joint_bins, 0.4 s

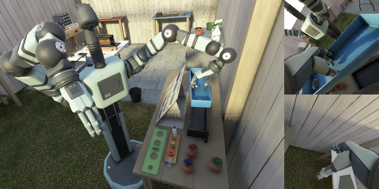R joints 162 26 53 79 77 -34 -43, 505 -223 1391, -1 1 -100, 100 0 -1, 81, tips 13 -10 103, 18 89 104, 3 90 105, -11 90 102. L joints 141 26 -5 68 -4 -104 -148, 458 354 1195, -4 0 -100, 74 67 -3, 36, tips 7 -14 106, 17 -78 107, 4 -46 106, -10 -71 103. Torso joints 824. Base. Camera 856 -276 1693, -67 43 -60, 61 78 -12

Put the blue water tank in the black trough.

126 126 128 126 127 128 128 255 128 128 128 128 128 128 128 128 128 128 128 128 125 128 129 124 128 126 128 217 128 128 128 128 128 128 128 128 128 128 128 128 128 141 91 108
